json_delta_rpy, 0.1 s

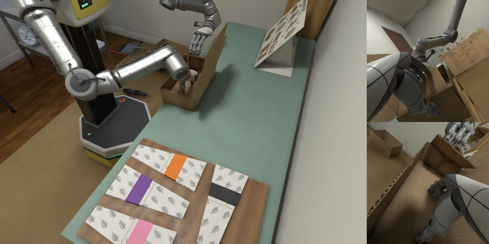R 610 -27 816, 2 1 -100, 5 100 1, 99, tips 9 -5 134, 25 114 133, 6 106 134, -11 109 131. L 565 152 901, 3 -65 -76, -4 76 -65, 74, tips 11 -6 134, 25 -98 136, 6 -95 135, -11 -97 131. Base. Camera 947 -754 1525, -28 58 -76, 90 44 0

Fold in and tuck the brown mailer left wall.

{"right": {"thumb": {"thumb_x": 0.0, "thumb_y": 1.3, "thumb_z": 0.4}}}
